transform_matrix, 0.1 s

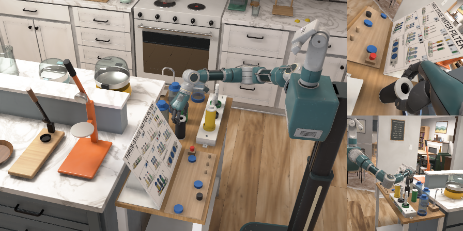R 577 -183 979, 0 0 -100, 45 89 0, 46, tips 15 14 124, 24 75 125, 6 75 125, -10 40 63, -21 39 57. Base. Camera 415 1377 2185, 10 -79 -60, -99 -14 2
matrix: -0.891 0.453 0.003 0.577 0.453 0.891 0.002 -0.183 -0.002 0.004 -1.000 0.979; gripper: 0.046; thumb: 0.015 0.014 0.124; index: 0.024 0.075 0.125; middle: 0.006 0.075 0.125; ring: -0.010 0.040 0.063; little: -0.021 0.039 0.057
base: 0.000 0.000 0.000

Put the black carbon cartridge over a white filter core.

matrix: -0.891 0.453 0.003 0.578 0.453 0.891 0.002 -0.182 -0.002 0.003 -1.000 0.983; gripper: 0.031; thumb: 0.017 0.036 0.120; index: 0.023 0.062 0.123; middle: 0.006 0.063 0.122; ring: -0.010 0.040 0.061; little: -0.020 0.039 0.056
